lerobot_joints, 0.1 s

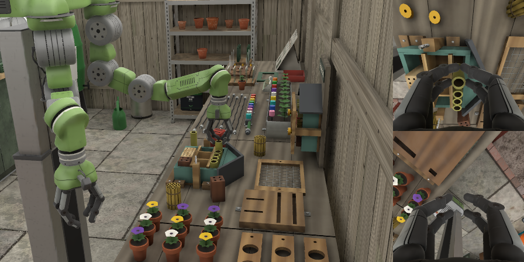R joints 61 -13 88 37 122 147 -165, 293 -573 208, 1 1 -100, -71 -70 -1, 20, tips 19 -18 147, 18 18 147, -18 18 146, -18 -18 147. L joints -2 -7 63 50 131 134 -48, 525 180 121, 1 -2 -100, 100 0 1, 0, tips 18 10 143, 18 -6 141, -18 -19 146, -18 21 146. Torso joints 816. Base. Camera 753 -1432 771, -18 92 -35, 98 18 -3
{"right_j1.pos": 61.0, "right_j2.pos": -13.0, "right_j3.pos": 87.9, "right_j4.pos": 37.1, "right_j5.pos": 121.5, "right_j6.pos": 146.7, "right_j7.pos": -164.7, "right_grip.pos": 16, "right_thumb_x.pos": 18.8, "right_thumb_y.pos": -18.1, "right_thumb_z.pos": 146.8, "right_index_x.pos": 18.4, "right_index_y.pos": 17.7, "right_index_z.pos": 146.5, "right_middle_x.pos": -18.4, "right_middle_y.pos": 17.8, "right_middle_z.pos": 146.5, "right_ring_x.pos": -18.4, "right_ring_y.pos": -17.9, "right_ring_z.pos": 146.6, "left_j1.pos": -1.6, "left_j2.pos": -7.2, "left_j3.pos": 63.2, "left_j4.pos": 50.4, "left_j5.pos": 131.1, "left_j6.pos": 134.4, "left_j7.pos": -48.3, "left_grip.pos": 0, "left_thumb_x.pos": 18.3, "left_thumb_y.pos": 9.7, "left_thumb_z.pos": 142.8, "left_index_x.pos": 18.4, "left_index_y.pos": -5.7, "left_index_z.pos": 141.2, "left_middle_x.pos": -18.4, "left_middle_y.pos": -19.3, "left_middle_z.pos": 145.8, "left_ring_x.pos": -18.4, "left_ring_y.pos": 20.5, "left_ring_z.pos": 145.7, "t1.pos": 815.5, "forward.pos": 0.0, "left.pos": 0.0, "turn_left.pos": 0.0}

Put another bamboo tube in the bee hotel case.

{"right_j1.pos": 61.0, "right_j2.pos": -13.0, "right_j3.pos": 87.9, "right_j4.pos": 37.1, "right_j5.pos": 121.5, "right_j6.pos": 146.7, "right_j7.pos": -164.7, "right_grip.pos": 16, "right_thumb_x.pos": 18.8, "right_thumb_y.pos": -18.3, "right_thumb_z.pos": 146.9, "right_index_x.pos": 18.4, "right_index_y.pos": 18.0, "right_index_z.pos": 146.6, "right_middle_x.pos": -18.4, "right_middle_y.pos": 18.1, "right_middle_z.pos": 146.6, "right_ring_x.pos": -18.4, "right_ring_y.pos": -18.4, "right_ring_z.pos": 146.6, "left_j1.pos": -1.7, "left_j2.pos": -6.7, "left_j3.pos": 59.8, "left_j4.pos": 51.4, "left_j5.pos": 133.5, "left_j6.pos": 130.8, "left_j7.pos": -45.8, "left_grip.pos": 0, "left_thumb_x.pos": 18.3, "left_thumb_y.pos": 9.4, "left_thumb_z.pos": 142.7, "left_index_x.pos": 18.4, "left_index_y.pos": -4.9, "left_index_z.pos": 140.5, "left_middle_x.pos": -18.4, "left_middle_y.pos": -4.6, "left_middle_z.pos": 140.9, "left_ring_x.pos": -18.4, "left_ring_y.pos": 5.7, "left_ring_z.pos": 140.8, "t1.pos": 815.5, "forward.pos": -0.1, "left.pos": 0.0, "turn_left.pos": 0.0}
